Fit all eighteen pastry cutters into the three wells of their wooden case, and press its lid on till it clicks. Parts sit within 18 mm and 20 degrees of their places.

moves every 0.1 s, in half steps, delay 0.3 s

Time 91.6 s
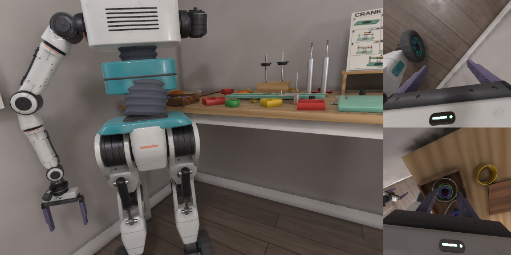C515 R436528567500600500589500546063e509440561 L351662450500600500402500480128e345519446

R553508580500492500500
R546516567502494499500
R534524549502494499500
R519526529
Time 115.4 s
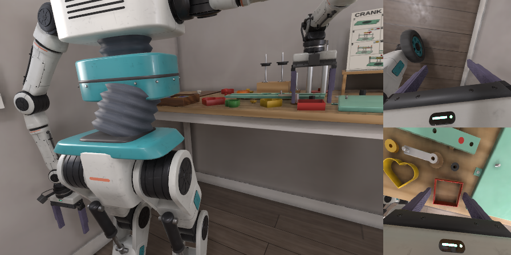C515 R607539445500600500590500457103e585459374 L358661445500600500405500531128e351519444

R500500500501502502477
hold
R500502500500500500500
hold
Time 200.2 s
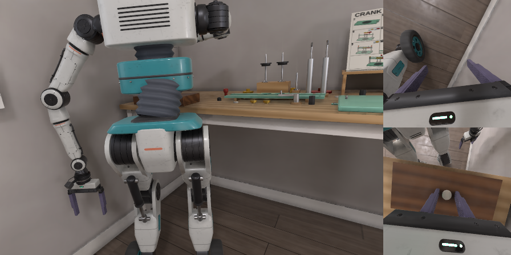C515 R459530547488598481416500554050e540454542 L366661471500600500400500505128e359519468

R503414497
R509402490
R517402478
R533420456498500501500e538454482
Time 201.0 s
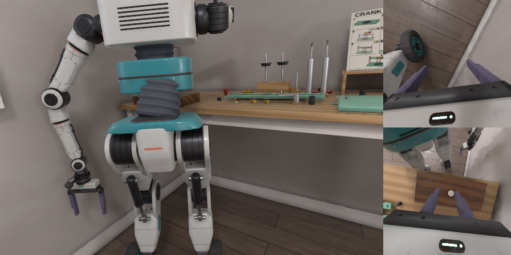C515 R465501539487597482416499555050e546440539 L365661471500600500400500505128e359519468

R524502468
R513502484
hold
hold
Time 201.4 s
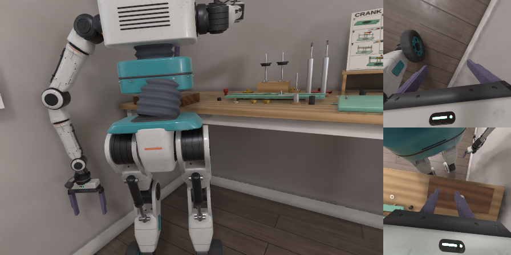C515 R474498528487597482416499555050e557437534 L366661471500600500400500505128e359519468

hold
hold
hold
hold
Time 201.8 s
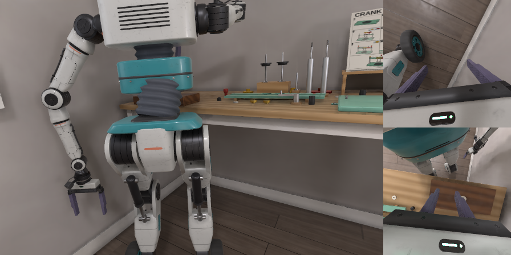C515 R475498527487597481416500554050e558438534 L366661471500600500400500505128e359519468

hold
hold
hold
hold
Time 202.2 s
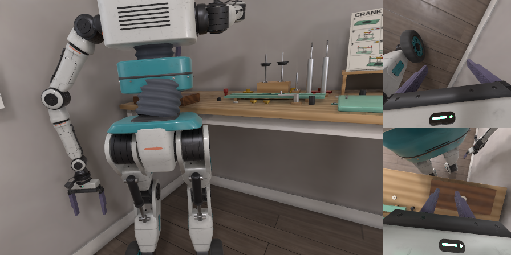C515 R475498527488597481416500554050e558438534 L366661471500600500400500505128e359519468

hold
hold
hold
hold
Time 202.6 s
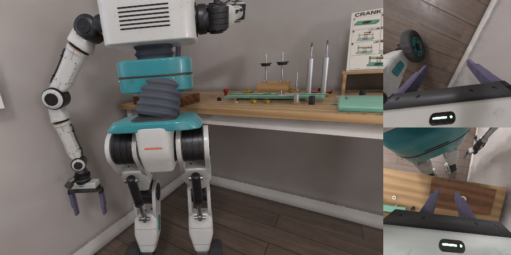C515 R475498527488597481416500554050e558438534 L366661471500600500400500505128e359519468

done
